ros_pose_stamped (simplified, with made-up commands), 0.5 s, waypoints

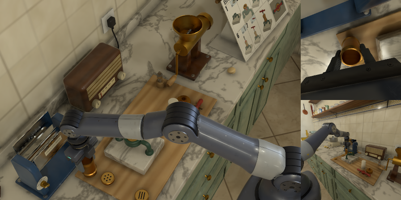R 665 255 79, -1 0 -100, 2 -100 0, 50. Base. Camera 15 715 1296, 39 -51 -77, -83 -56 -5
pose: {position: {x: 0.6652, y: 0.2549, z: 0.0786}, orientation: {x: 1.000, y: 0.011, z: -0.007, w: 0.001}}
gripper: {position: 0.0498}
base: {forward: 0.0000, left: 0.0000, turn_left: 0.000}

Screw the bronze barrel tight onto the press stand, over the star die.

pose: {position: {x: 0.6655, y: 0.2550, z: 0.1549}, orientation: {x: 0.998, y: 0.059, z: -0.006, w: 0.001}}
gripper: {position: 0.0398}
base: {forward: 0.0001, left: 0.0001, turn_left: 0.001}
